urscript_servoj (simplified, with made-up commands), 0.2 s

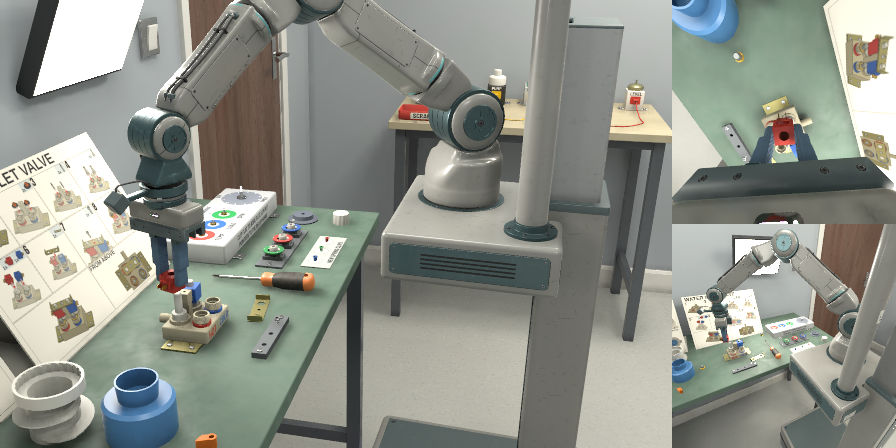R joints -32 47 24 86 -22 52 -11, 452 437 120, 0 0 -100, 97 -26 0, 27. Torso joints 547. Base. Camera -77 1350 603, 26 -90 -36, -96 -28 0
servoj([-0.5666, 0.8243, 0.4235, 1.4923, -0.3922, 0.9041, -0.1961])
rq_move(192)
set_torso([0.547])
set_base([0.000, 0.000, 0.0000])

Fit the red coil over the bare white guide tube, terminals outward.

servoj([-0.4997, 0.8230, 0.4781, 1.5369, -0.4469, 0.8878, -0.4236])
rq_move(254)
set_base([0.000, 0.000, 0.0002])
